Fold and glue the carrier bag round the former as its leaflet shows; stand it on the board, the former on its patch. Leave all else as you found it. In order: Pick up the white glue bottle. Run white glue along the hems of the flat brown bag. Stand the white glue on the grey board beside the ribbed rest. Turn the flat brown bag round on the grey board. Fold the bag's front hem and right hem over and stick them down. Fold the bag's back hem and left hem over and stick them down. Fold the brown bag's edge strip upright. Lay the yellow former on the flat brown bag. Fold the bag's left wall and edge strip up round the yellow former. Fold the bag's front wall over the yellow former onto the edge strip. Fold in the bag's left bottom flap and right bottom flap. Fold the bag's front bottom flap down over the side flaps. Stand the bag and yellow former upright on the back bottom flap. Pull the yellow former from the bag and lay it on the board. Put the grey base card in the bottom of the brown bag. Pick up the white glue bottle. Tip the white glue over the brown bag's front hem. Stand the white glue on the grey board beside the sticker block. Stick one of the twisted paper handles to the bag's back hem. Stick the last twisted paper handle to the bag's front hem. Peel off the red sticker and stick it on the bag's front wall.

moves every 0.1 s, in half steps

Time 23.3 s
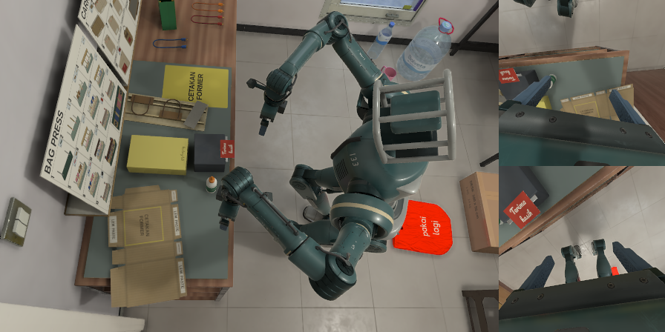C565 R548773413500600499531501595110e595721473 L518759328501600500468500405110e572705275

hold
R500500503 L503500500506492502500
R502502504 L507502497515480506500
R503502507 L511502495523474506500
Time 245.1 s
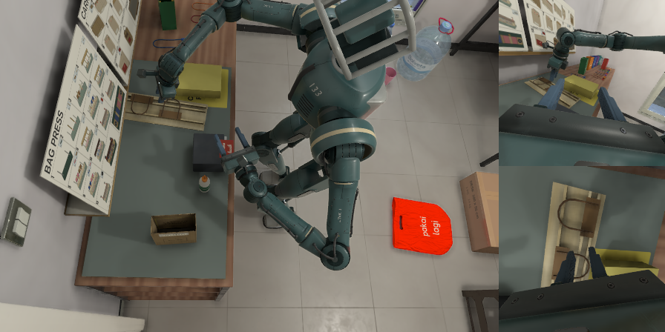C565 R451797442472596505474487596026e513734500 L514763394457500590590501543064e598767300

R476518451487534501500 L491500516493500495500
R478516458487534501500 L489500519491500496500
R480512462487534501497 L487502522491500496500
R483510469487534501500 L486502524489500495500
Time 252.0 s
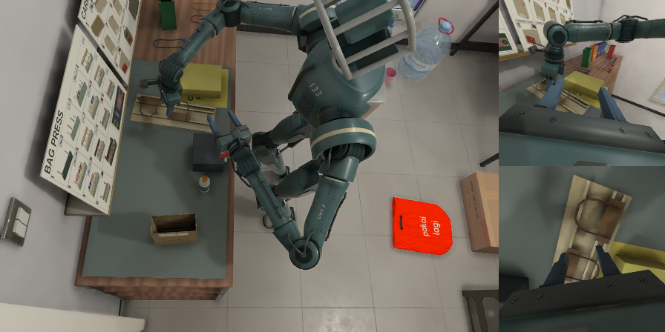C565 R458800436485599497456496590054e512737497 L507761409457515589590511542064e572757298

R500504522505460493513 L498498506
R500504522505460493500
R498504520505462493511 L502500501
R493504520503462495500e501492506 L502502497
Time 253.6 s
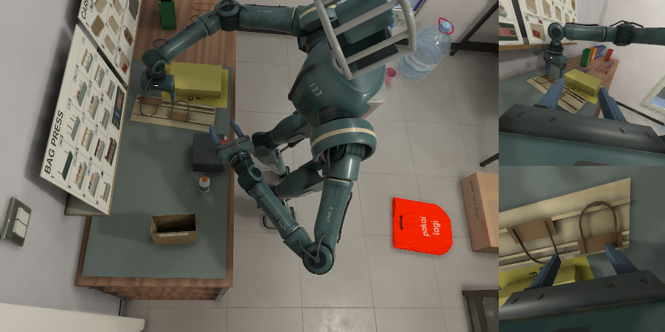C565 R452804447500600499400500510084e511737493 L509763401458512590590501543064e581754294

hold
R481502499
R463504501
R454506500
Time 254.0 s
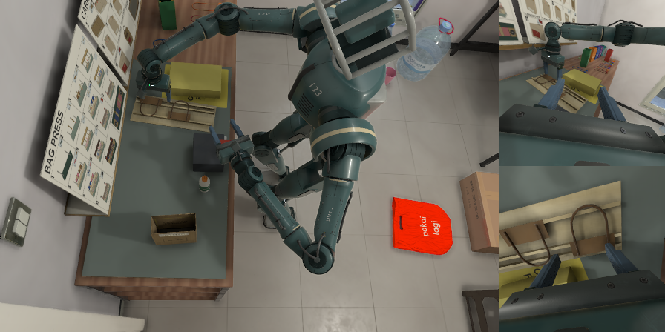C565 R447805447500600499401500510084e511737488 L509763401458512590590501543064e581755294

R458508500500500500497
R474510499
R490512500500500500497
R497512500
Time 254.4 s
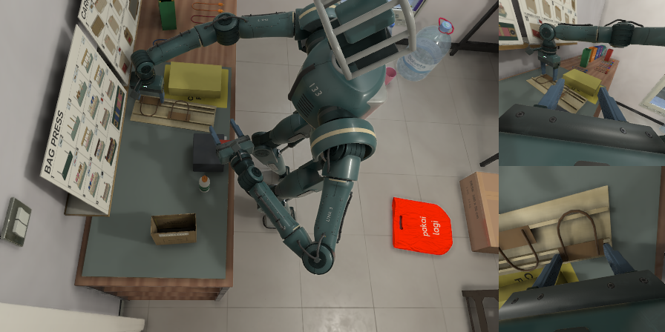C565 R443807447501600499401501510078e510738478 L509763401458512590590501543064e581755294

R500510500
R500506500
hold
hold
R500502500500502500497
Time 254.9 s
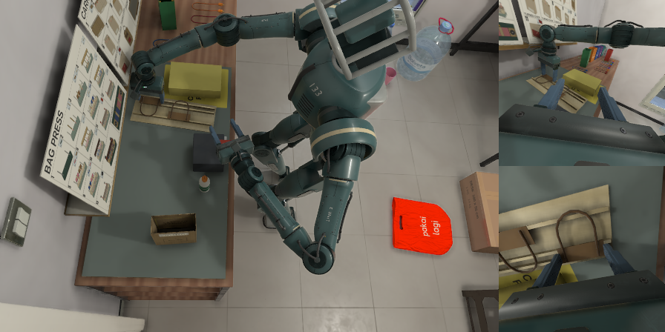C565 R443808447500600499401501510078e510739478 L510763401458512590590501543064e581755294

hold
R500502500500500500497
R500502500500500500497
hold
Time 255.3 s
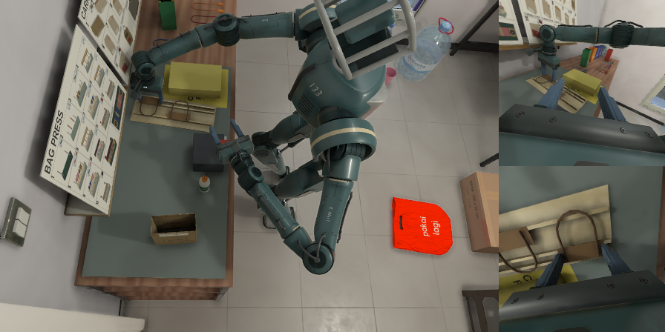C565 R443808447500600499401500511072e510739478 L510763401458512590590501543064e581755294

R500502500500500500497
hold
R500502500500500500497
hold
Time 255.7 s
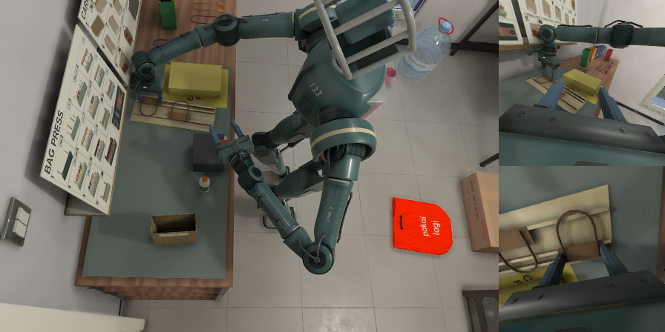C565 R443808447500600499401500511066e510739478 L510763401458512590590501543064e581755294

R500502500500500500497
hold
R500502500500500500497
hold
R500502500500500500497
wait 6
R502494501
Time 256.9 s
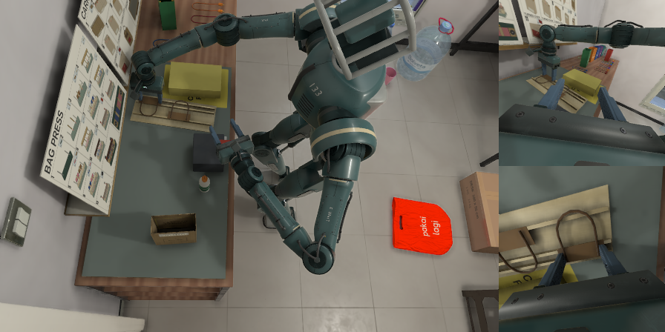C565 R443808447500600499401501511063e510739478 L510763401458512590590501543064e581755294

R504486501
R516484501
R533490499e503490556
R542494500
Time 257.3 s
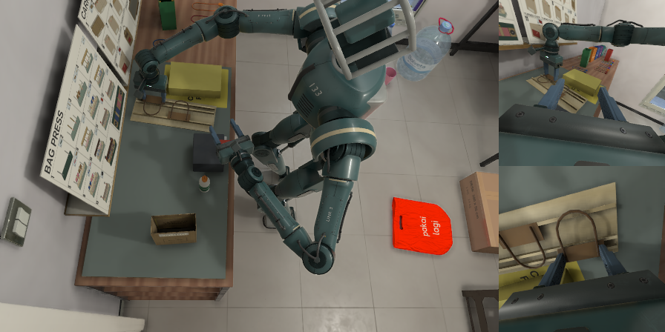C565 R447805447500600499401500511063e510737485 L510763401458512590590501543064e581755294

R542492500
R527480500
R510468500
R500472500
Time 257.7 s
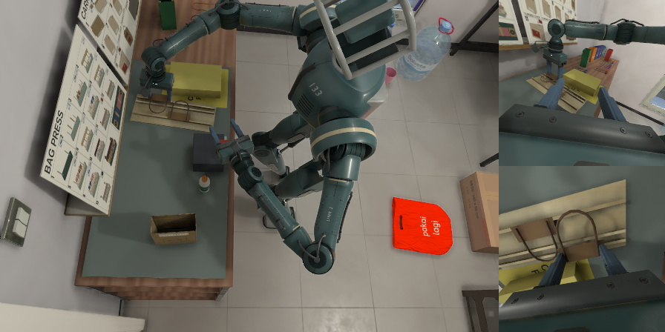C565 R452801447500600499401500511063e511735493 L510763401458512590590501543064e581755294

hold
hold
hold
hold
hold
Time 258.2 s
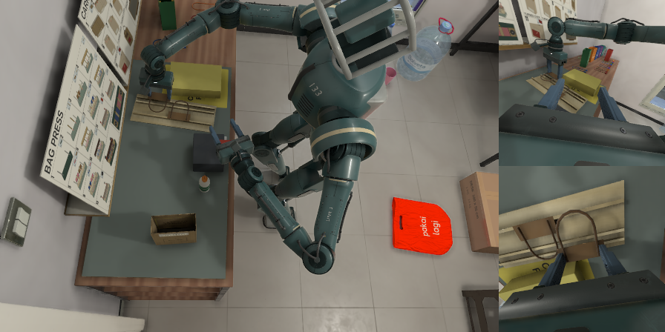C565 R452800447500600499401500511063e511735493 L510763401458512590590501543064e581755294

R501490508501500498500 L490518503485502497500
R503478517500500497500 L479536505471506497503
R504474525500500497500 L467546509462506498500
R505478531500500497500 L462552520462508495504
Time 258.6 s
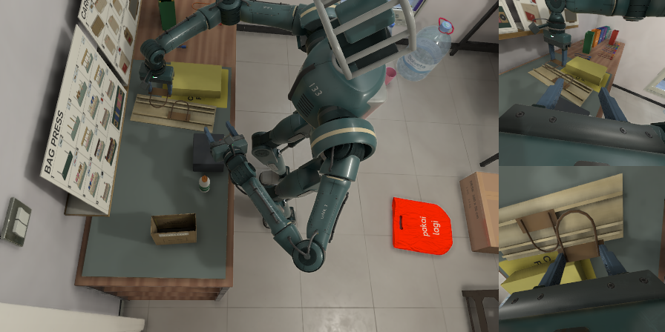C565 R453796451502600499401502510063e511733496 L505771403461531587592507538070e573750294

R506480533 L454552527460508494500
R506484536501500498500 L450552533460508494504
R506488536 L449550538462508495500
R506492536 L449550542462510495504
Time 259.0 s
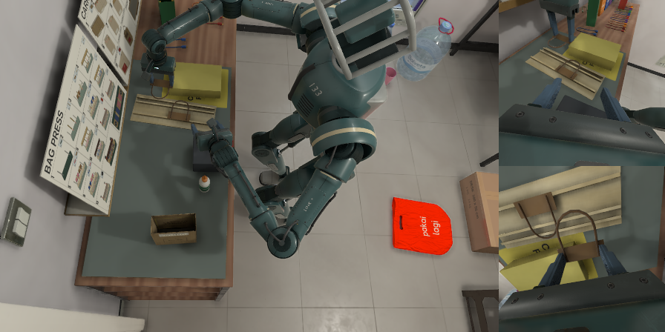C565 R454793459503600499401503510063e513732502 L495781410469555577595512529078e556753304

R506494536e508492527 L449550545463510494500
R506496536e509490529 L451546546463512494503
R506498533 L452542544463512494500
R507500532 L453538543463512494503
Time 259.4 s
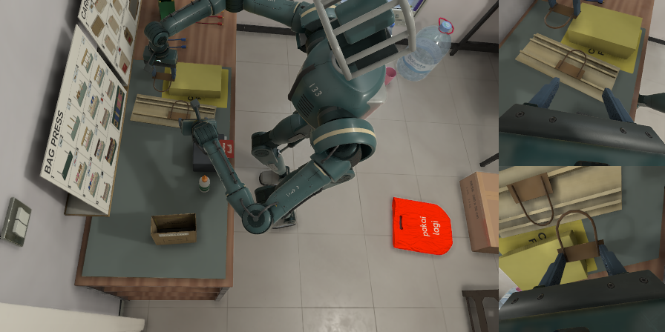C565 R455792466502600500401503510063e515730508 L484791419478575562598514517084e538753320

R507502529 L456534542466512493500
R505506528 L461532541466514493500
R503508524 L464528538464514492500
R504508522499500502500 L468522536465514490500
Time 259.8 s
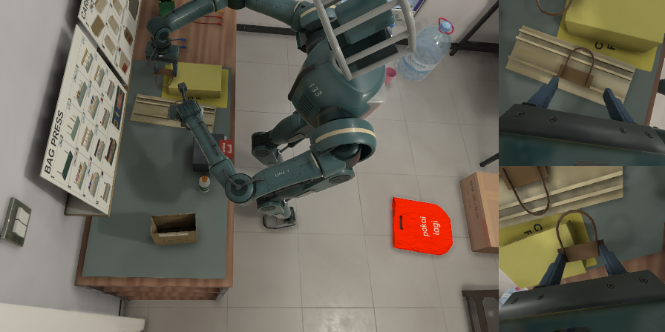C565 R456793471502600500401502510063e517731513 L476798428489590543599510504084e525748340

R503510517 L473516532465514490500
R502512514500500503500 L478512528465514490500
R501516508500500503500 L484508523465514490500
R503516507 L487502518468512490500
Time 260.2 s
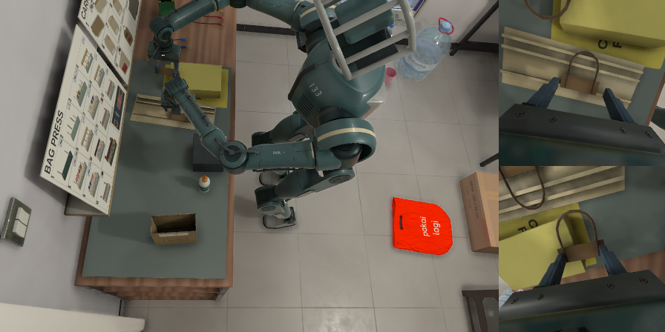C565 R456796474500600499401500510063e519732515 L472800433500598520600502491084e519742362

R502510504 L493500510480508493500
hold
hold
hold
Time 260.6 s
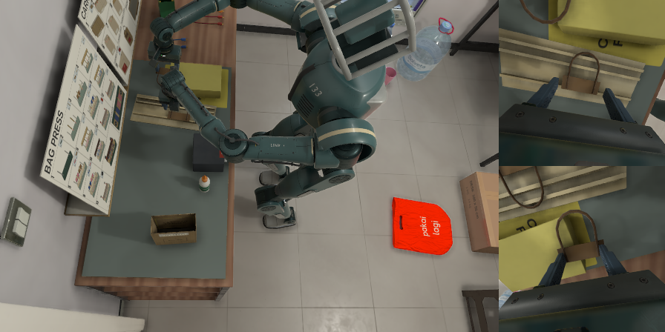C565 R456797474500600499401500510063e519732516 L471800434502599514599499489084e519740370

R499500502 L500522500500498500497
L501542498e504514505
L501544498500498500497
L500530500500498500497
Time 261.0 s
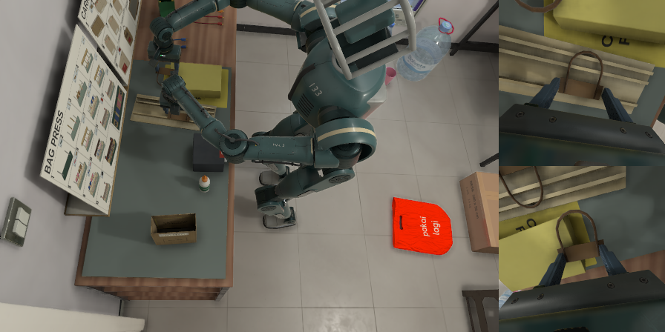C565 R456797474500600499401500510063e519732516 L471807434502599514599499490078e520742371

L500516500500500500497
hold
hold
L500502500500500500497
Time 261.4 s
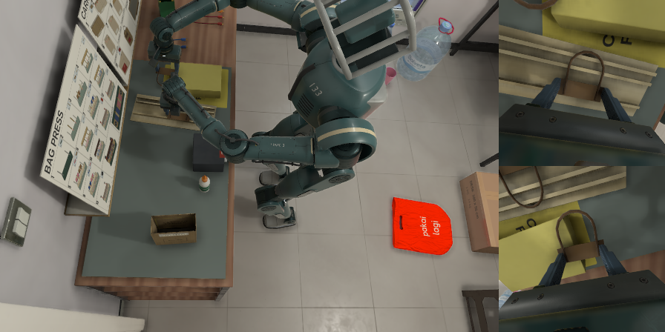C565 R456797474500600499401500510063e519732516 L471808434502599514599499490074e520743371

hold
L500502500500500500497
hold
L500502500500500500497
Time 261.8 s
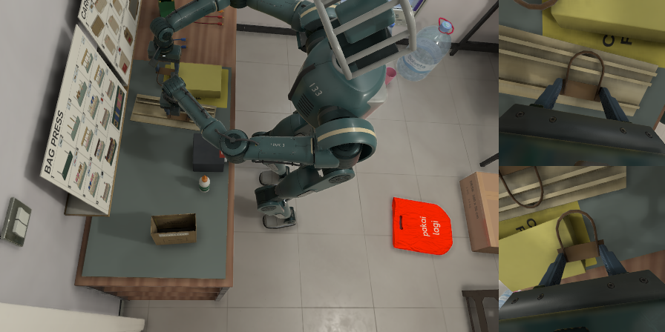C565 R456797474500600499401500510063e519732516 L471808434502599514599499490068e520743371

hold
L500502500500500500497
hold
L500502500500500500497
hold
L500502500500500500497
hold
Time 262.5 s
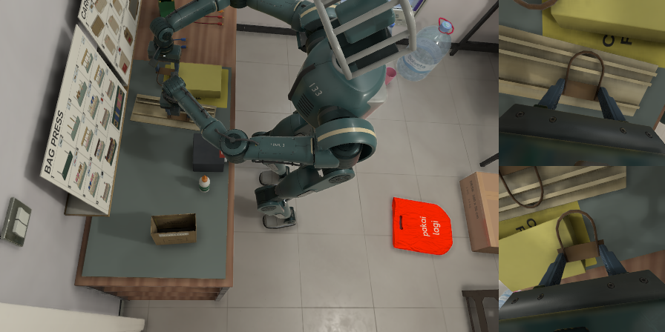C565 R456797474500600499401500510063e519732516 L471808434502599514599499490063e520743371

hold
L501502498500500500497
hold
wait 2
L498486499
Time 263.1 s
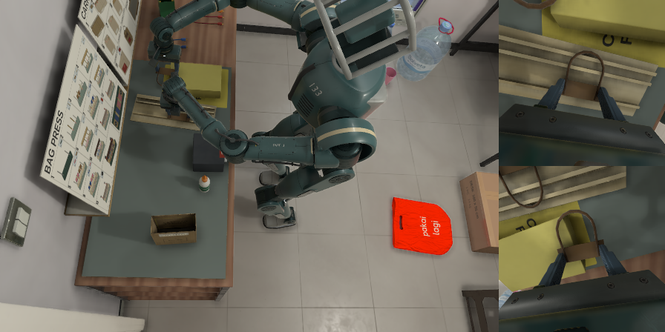C565 R456797475500600499401500510063e519732516 L472808434502599514599499490063e520743371

L498470499
L499460502
L500462503
L502476501
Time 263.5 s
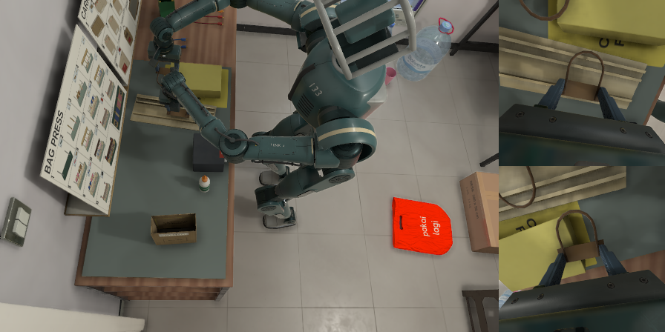C565 R456797474500600499401500510063e519732516 L471800434502599514599499490063e519740370

hold
hold
hold
R517478500 L501464496
R533456499 L506426492
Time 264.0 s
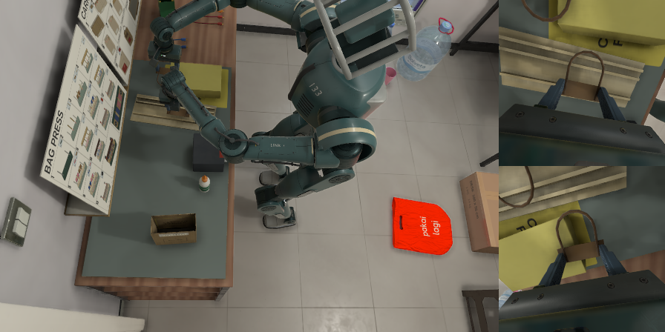C565 R457796474501600499401501511063e520732517 L471798434502599514599499490063e519739369

R543444498 L508406489e491454474
R543450498 L510412490e492452480
R536460498500500500500 L505424489
R527470500 L505442493
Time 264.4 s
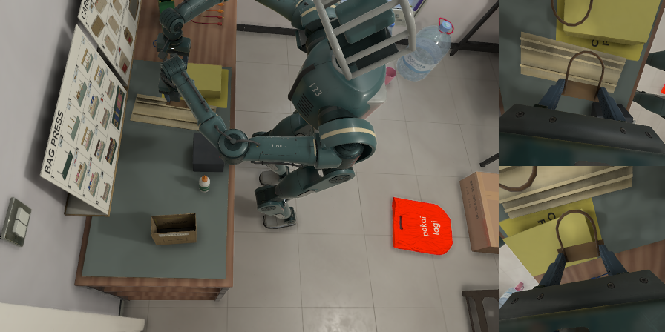C565 R466785474500600499401500510063e523728523 L473780431502599514599500490063e517729364

R516484499 L503468495
hold
L500500500
hold
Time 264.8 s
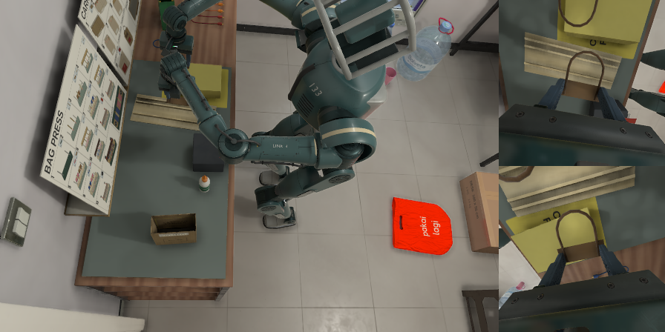C565 R467783474500600499401500510063e524727525 L473775431502599514599499490063e517728363

hold
B500502500
B500505500
B500509499
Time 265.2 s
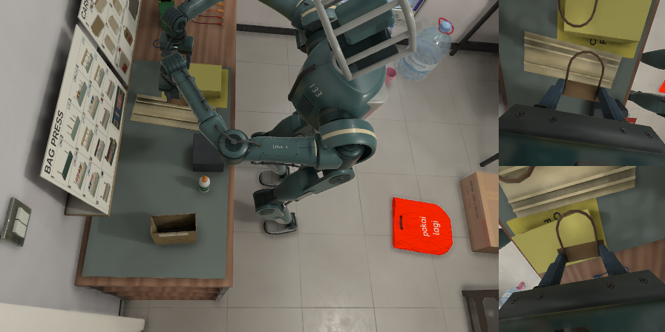C565 R468783473500600499401500510063e524727524 L473776430502599514599499490063e517728363

B500512499
B499516498
B499519498
B499522497
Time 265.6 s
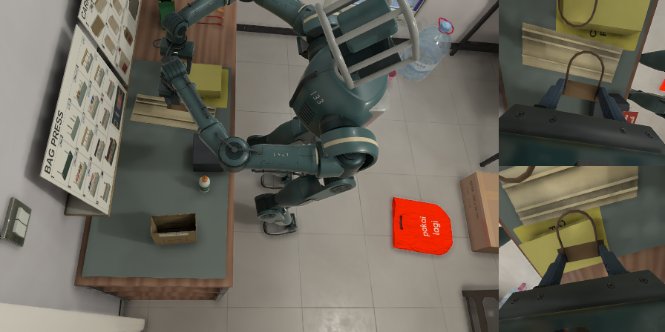C565 R469783467500600499401500511063e525727518 L474776424502599514599499489063e518728357

B499525497
B499528497
B499531497
B500533497
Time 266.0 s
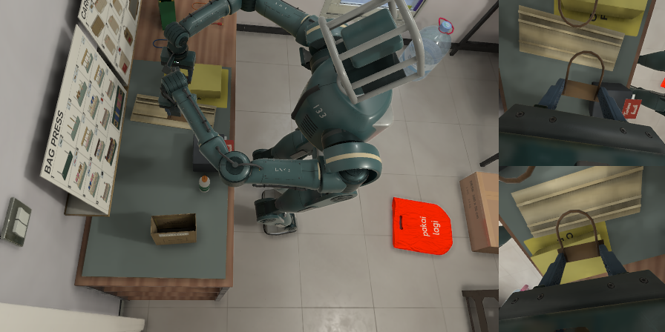C565 R470783456500600499401500512063e527727507 L476776413502599514599499488063e518728346

B499535496
B499537496
B499538496
B499539496
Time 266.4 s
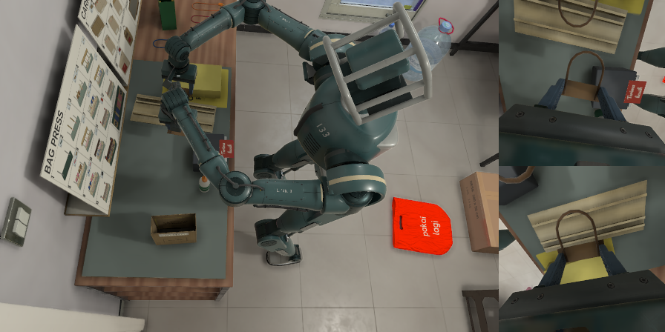C565 R472783442500600499401500513063e530727493 L477775399502599514599499487063e519728332

B499540495
B499540495
B499540496
B499541496
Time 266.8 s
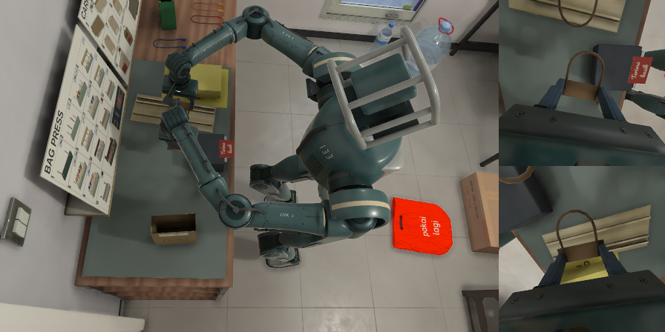C565 R474783427500600499401500514063e532727477 L478776384503599514599499486063e519728317

B499540496
B499539496
B499538496
B499537496
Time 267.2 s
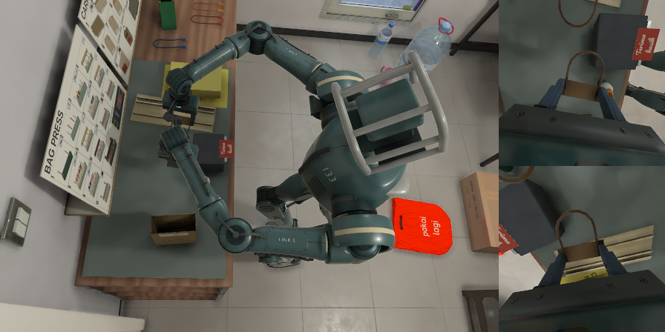C565 R476783412500600499401500516063e535727462 L479776369503599514599499485063e520728301

B499535496
B499533496
B499530496
B499528497
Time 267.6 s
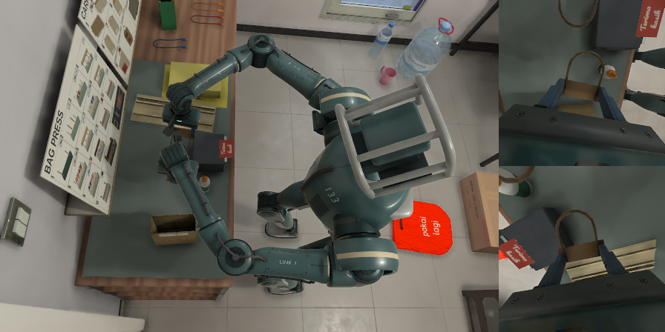C565 R477783400500600499401500517063e537727448 L480776357503599514599499484063e520728288

B499525498
B499522498
B500519498
B500516498
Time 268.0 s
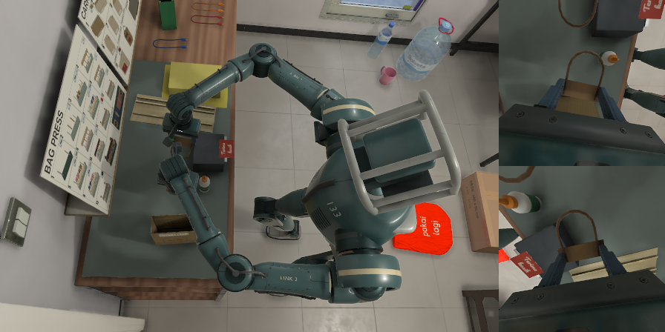C565 R478783392500600499401500517063e538727439 L481775349503599514599499483063e520728279

B500512498
B499508499
B500505500
hold
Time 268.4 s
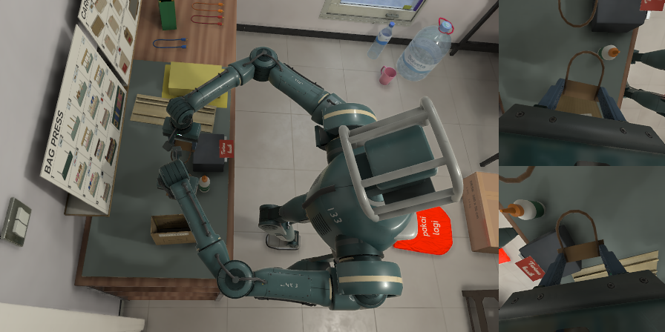C565 R478783389500600499402500517063e538727436 L481775346503599514598499483063e520728276

hold
hold
hold
hold
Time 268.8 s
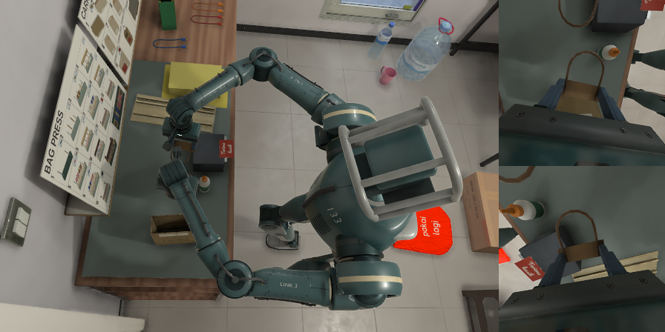C565 R478783389500600499402500517063e538727436 L481776346503599514598499483063e520728276

R497500490487498498500 L513480485515498503500
R495500482471494497500 L527460468530494506500
R493498471463492496500 L532454454536492508500
R494498464463492496500 L530460453535492505500
